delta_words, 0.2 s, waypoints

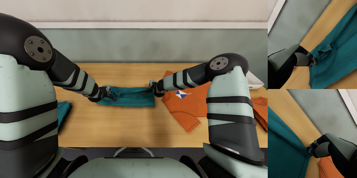R 133 558 447, 0 96 28, 0 -28 96, 0, tips 11 35 103, 18 38 104, 3 41 106, -11 38 102. L -170 517 355, 0 99 12, -1 12 -99, 0, tips 9 -34 106, 15 -41 105, 2 -44 107, -11 -38 102. Base. Head 0 52. Camera 584, 0 79 61, 100 0 0

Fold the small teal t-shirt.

R right 0t510538472i496476484m502485491r500500500 L down 21 near 11 tipaway 0 open 1t506478492i502510496m502509495r500499500 B500500500
